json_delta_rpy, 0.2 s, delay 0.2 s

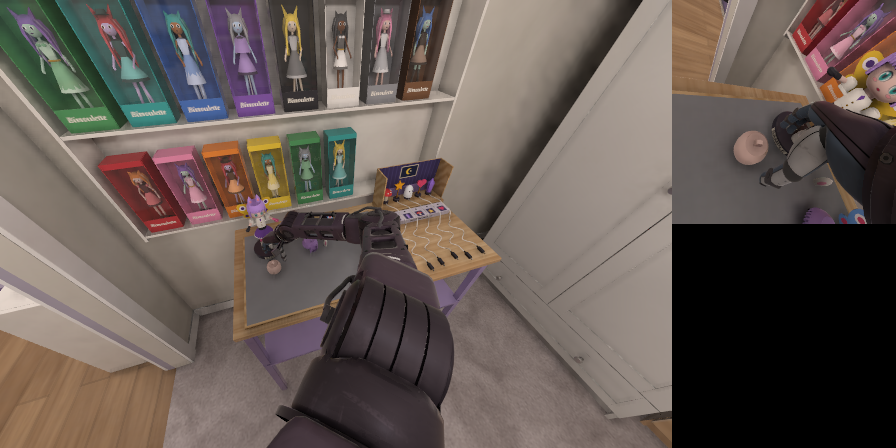R 468 -462 881, 0 0 -100, 99 -14 0, 65, tips 12 0 105, 20 78 105, 6 78 105, -8 34 55, -18 33 50. Base. Head -68 43. Camera 82 -80 1499, 27 -67 -69, -93 -38 0

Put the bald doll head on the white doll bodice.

{"arm": {"position": {"x": 0.5, "y": 6.6, "z": -2.4}}}
